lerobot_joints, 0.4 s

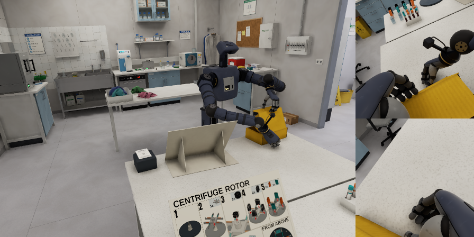R joints 58 32 -72 70 88 -47 50, 611 -67 37, -32 71 -62, 89 0 -45, 21, tips 15 29 125, 21 65 126, 4 64 126, -12 65 122, -28 67 109. L joints 72 24 -64 110 57 -90 71, 500 -11 228, -19 -22 -96, -97 17 15, 52, tips 15 -13 125, 21 -80 125, 4 -81 125, -13 -81 121, -27 -83 109. Torso joints 723. Base. Camera 1379 -1397 726, -78 53 -34, 58 82 -5
{"right_j1.pos": 57.7, "right_j2.pos": 31.6, "right_j3.pos": -71.8, "right_j4.pos": 70.2, "right_j5.pos": 88.0, "right_j6.pos": -47.4, "right_j7.pos": 50.4, "right_grip.pos": 22, "right_thumb_x.pos": 15.0, "right_thumb_y.pos": 28.8, "right_thumb_z.pos": 124.5, "right_index_x.pos": 21.0, "right_index_y.pos": 64.8, "right_index_z.pos": 125.7, "right_middle_x.pos": 3.9, "right_middle_y.pos": 64.4, "right_middle_z.pos": 125.8, "right_ring_x.pos": -12.5, "right_ring_y.pos": 65.1, "right_ring_z.pos": 121.6, "right_little_x.pos": -27.7, "right_little_y.pos": 67.1, "right_little_z.pos": 109.2, "left_j1.pos": 71.7, "left_j2.pos": 24.3, "left_j3.pos": -64.5, "left_j4.pos": 109.6, "left_j5.pos": 57.1, "left_j6.pos": -89.6, "left_j7.pos": 71.3, "left_grip.pos": 54, "left_thumb_x.pos": 15.2, "left_thumb_y.pos": -13.1, "left_thumb_z.pos": 124.9, "left_index_x.pos": 21.1, "left_index_y.pos": -80.1, "left_index_z.pos": 125.0, "left_middle_x.pos": 3.8, "left_middle_y.pos": -80.7, "left_middle_z.pos": 124.8, "left_ring_x.pos": -12.7, "left_ring_y.pos": -81.0, "left_ring_z.pos": 121.4, "left_little_x.pos": -27.2, "left_little_y.pos": -82.7, "left_little_z.pos": 109.1, "t1.pos": 723.1, "forward.pos": 0.0, "left.pos": 0.0, "turn_left.pos": 0.0}

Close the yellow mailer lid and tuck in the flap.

{"right_j1.pos": 57.5, "right_j2.pos": 31.5, "right_j3.pos": -71.7, "right_j4.pos": 70.0, "right_j5.pos": 88.2, "right_j6.pos": -47.3, "right_j7.pos": 50.2, "right_grip.pos": 21, "right_thumb_x.pos": 14.9, "right_thumb_y.pos": 28.8, "right_thumb_z.pos": 123.9, "right_index_x.pos": 20.8, "right_index_y.pos": 64.6, "right_index_z.pos": 126.0, "right_middle_x.pos": 3.9, "right_middle_y.pos": 64.7, "right_middle_z.pos": 126.2, "right_ring_x.pos": -12.5, "right_ring_y.pos": 65.0, "right_ring_z.pos": 121.7, "right_little_x.pos": -30.4, "right_little_y.pos": 68.8, "right_little_z.pos": 109.4, "left_j1.pos": 70.1, "left_j2.pos": 25.2, "left_j3.pos": -74.2, "left_j4.pos": 123.8, "left_j5.pos": 36.7, "left_j6.pos": -93.8, "left_j7.pos": 79.0, "left_grip.pos": 54, "left_thumb_x.pos": 14.5, "left_thumb_y.pos": -13.4, "left_thumb_z.pos": 124.9, "left_index_x.pos": 21.0, "left_index_y.pos": -79.6, "left_index_z.pos": 125.0, "left_middle_x.pos": 3.8, "left_middle_y.pos": -80.6, "left_middle_z.pos": 125.8, "left_ring_x.pos": -12.0, "left_ring_y.pos": -80.9, "left_ring_z.pos": 121.4, "left_little_x.pos": -27.2, "left_little_y.pos": -82.8, "left_little_z.pos": 109.1, "t1.pos": 723.0, "forward.pos": 0.2, "left.pos": 0.0, "turn_left.pos": 0.0}
